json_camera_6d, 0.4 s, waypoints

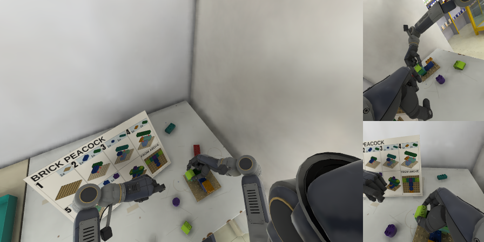R 43 223 633, -59 71 38, -46 -69 56, 14, tips 15 28 124, 15 68 125, 6 45 62, -10 43 56, -22 42 51. L -105 287 585, 32 51 80, -88 47 5, 29, tips 16 -16 107, 16 -77 107, 6 -44 74, -10 -40 66, -21 -39 59. Base. Head -15 50. Camera 711, 0 -64 -77
{"right": {"position": [0.043, 0.223, 0.633], "rotation": [-0.661, -0.150, -0.735, -0.465, -0.687, 0.559], "gripper": 0.014, "thumb": [0.015, 0.028, 0.124], "index": [0.015, 0.068, 0.125], "middle": [0.006, 0.045, 0.062], "ring": [-0.010, 0.043, 0.056], "little": [-0.022, 0.042, 0.051]}, "left": {"position": [-0.105, 0.287, 0.585], "rotation": [0.354, 0.722, -0.595, -0.880, 0.473, 0.051], "gripper": 0.029, "thumb": [0.016, -0.016, 0.107], "index": [0.016, -0.077, 0.107], "middle": [0.006, -0.044, 0.074], "ring": [-0.010, -0.040, 0.066], "little": [-0.021, -0.039, 0.059]}, "base": [0.000, 0.000, 0.000], "head": [-0.270, 0.879]}

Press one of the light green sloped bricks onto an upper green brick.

{"right": {"position": [0.042, 0.230, 0.640], "rotation": [-0.663, -0.151, -0.733, -0.464, -0.685, 0.562], "gripper": 0.000, "thumb": [0.017, 0.053, 0.116], "index": [0.019, 0.043, 0.116], "middle": [0.006, 0.044, 0.063], "ring": [-0.010, 0.043, 0.056], "little": [-0.022, 0.042, 0.050]}, "left": {"position": [-0.105, 0.287, 0.585], "rotation": [0.354, 0.721, -0.595, -0.879, 0.473, 0.051], "gripper": 0.029, "thumb": [0.016, -0.016, 0.107], "index": [0.016, -0.077, 0.107], "middle": [0.006, -0.044, 0.074], "ring": [-0.010, -0.040, 0.065], "little": [-0.021, -0.039, 0.059]}, "base": [0.000, 0.000, 0.000], "head": [-0.268, 0.879]}
